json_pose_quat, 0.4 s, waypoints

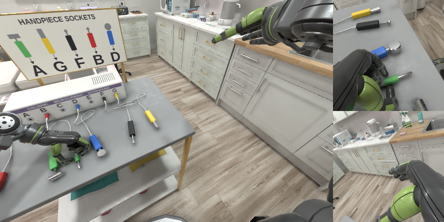R 443 -274 1216, 80 32 -50, 42 -90 9, 96, tips 15 -12 123, 21 106 124, 4 106 125, -13 107 122, -28 104 102. L 397 243 846, -39 -16 -90, -38 92 0, 11, tips 18 -28 106, 18 -65 107, 6 -44 74, -10 -40 66, -21 -39 59. Base. Camera 100 -19 1307, 71 -17 -69, -23 -97 0
{"right": {"position": [0.443, -0.274, 1.216], "rotation": [0.071, -0.840, -0.206, -0.496], "gripper": 0.096, "thumb": [0.015, -0.012, 0.123], "index": [0.021, 0.106, 0.124], "middle": [0.004, 0.106, 0.125], "ring": [-0.013, 0.107, 0.122], "little": [-0.028, 0.104, 0.102]}, "left": {"position": [0.397, 0.243, 0.846], "rotation": [0.214, 0.190, -0.957, 0.042], "gripper": 0.011, "thumb": [0.018, -0.028, 0.106], "index": [0.018, -0.065, 0.107], "middle": [0.006, -0.044, 0.074], "ring": [-0.010, -0.040, 0.066], "little": [-0.021, -0.039, 0.059]}, "base": [0.000, 0.000, 0.000]}

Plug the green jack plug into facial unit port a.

{"left": {"position": [0.397, 0.243, 0.842], "rotation": [0.215, 0.190, -0.957, 0.042], "gripper": 0.004, "thumb": [0.017, -0.034, 0.107], "index": [0.018, -0.061, 0.108], "middle": [0.006, -0.044, 0.073], "ring": [-0.010, -0.041, 0.066]}, "base": [0.000, 0.000, -0.001]}
